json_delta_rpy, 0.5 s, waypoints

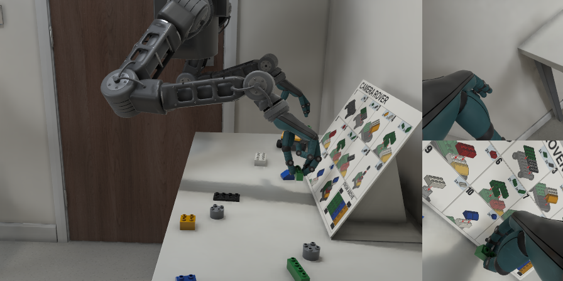R 386 -531 78, 1 -26 -97, 100 8 -1, 12, tips 15 33 125, 24 59 126, 6 61 125, -10 41 61. L 361 232 41, 1 0 -100, -100 0 -1, 96, tips 15 12 123, 21 -106 124, 4 -106 125, -13 -107 122. Base. Camera 359 -1556 449, -17 94 -29, 98 18 1

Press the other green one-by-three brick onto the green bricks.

{"right": {"position": {"x": -9.4, "y": 198.5, "z": 13.6}, "rotation": {"roll": -0.4, "pitch": 0.1, "yaw": -9.6}, "grip": 0.00, "thumb": {"thumb_x": 0.9, "thumb_y": 6.6, "thumb_z": -1.7}, "index": {"index_x": -1.4, "index_y": -3.8, "index_z": -1.5}, "middle": {"middle_x": -0.1, "middle_y": -2.4, "middle_z": -0.8}, "ring": {"ring_x": 0.0, "ring_y": -0.4, "ring_z": 0.1}}, "left": {"position": {"x": -0.1, "y": 0.0, "z": 0.1}}, "base": {"forward": 0.1, "left": 0.0, "turn_left": 0.0}}
